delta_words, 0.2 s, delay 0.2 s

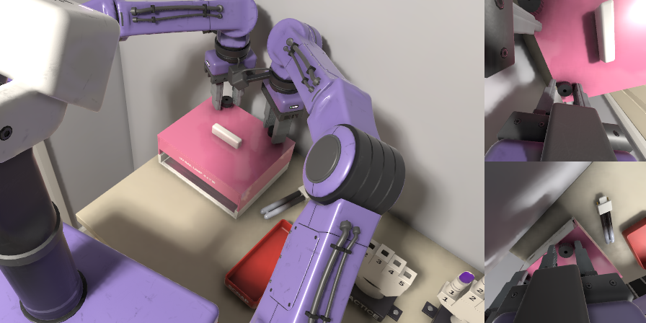R 138 641 648, 0 100 0, 33 0 -94, 37. L 36 642 729, 0 100 0, -92 0 -40, 37. Base. Camera 749, 8 75 65, 99 -11 0

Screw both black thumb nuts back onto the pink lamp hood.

R right 1 down 1 ccw 62 L right 1 ccw 62 B500500500
